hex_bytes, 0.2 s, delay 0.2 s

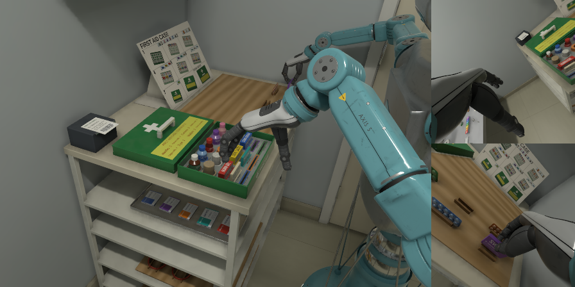R 365 597 1436, 0 100 0, -92 0 39, 3, tips 14 38 125, 20 56 124, 4 56 123. L 97 387 536, 0 100 0, 97 0 -26, 96, tips 15 12 123, 21 -106 124, 4 -106 125. Base. Camera 680, 2 55 83, 100 -4 0

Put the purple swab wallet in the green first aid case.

A4880E79A8227F57E5FFF800800800800800800800800800800800800800800800000800800800800800800800800800800800800
